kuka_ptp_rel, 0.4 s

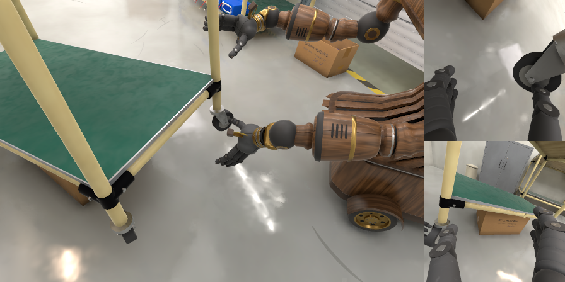R joints 6 6 84 86 -56 -16, 614 -89 380, 57 81 -13, 79 -49 38, 126, tips 0 -75 145, 23 74 147, 0 74 147, -23 74 147. L joints -14 -2 87 32 -34 88, 487 148 148, 66 -31 -68, 14 -84 52, 126, tips 0 76 145, 23 -74 146, 0 -74 147, -23 -74 147. Torso joints 278. Camera 378 721 743, 19 -67 -72, -94 -33 6

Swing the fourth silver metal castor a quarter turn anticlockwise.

L: PTP_REL {A1 1.99, A2 -2.92, A3 -6.79, A4 2.47, A5 8.99, A6 -0.61}
